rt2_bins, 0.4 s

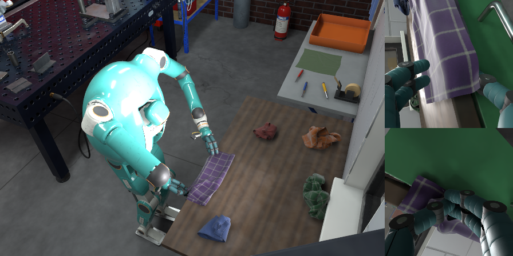R 336 -141 746, 88 12 -46, -37 79 -50, 0, tips 0 -1 141, 12 3 144, -12 4 145. L 375 114 777, 64 -64 -43, -31 30 -90, 52, tips 0 36 146, 12 -32 146, -12 -33 146. Base. Camera 806 -933 2078, -33 63 -70, 91 42 -4

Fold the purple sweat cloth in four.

0 128 128 128 128 128 128 255 128 130 127 128 126 128 128 127 128 126 128 130 128 128 128 173 128 119 125 128 134 127 128 134 127 128 128 128
